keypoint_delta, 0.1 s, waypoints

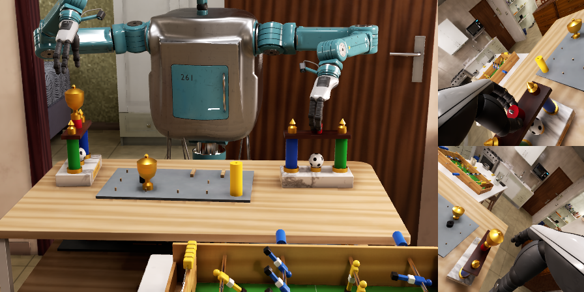R -451 300 1930, 0 100 0, -18 0 -98, 96, tips 15 -12 123, 21 106 124, 4 106 125. L 274 444 1766, -2 100 -1, 31 2 95, 21, tips 16 -29 124, 24 -65 125, 6 -65 125. Base. Camera 617, 0 27 96, 100 1 0

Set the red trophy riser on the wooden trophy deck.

L499501499498499489506500515t502484495i499508498m500507497 B500501500
